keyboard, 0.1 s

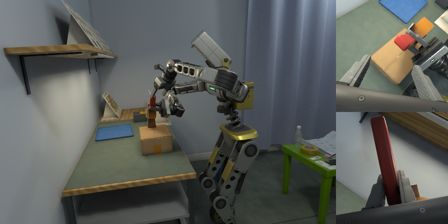R -121 275 1337, -84 -33 -44, -10 -70 71, 22. L -67 192 1222, -47 74 48, 72 0 69, 76. Base. Camera 556, -1 23 97, 100 6 0

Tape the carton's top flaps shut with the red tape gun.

R> d3 f8 s19 i3 j1 x22
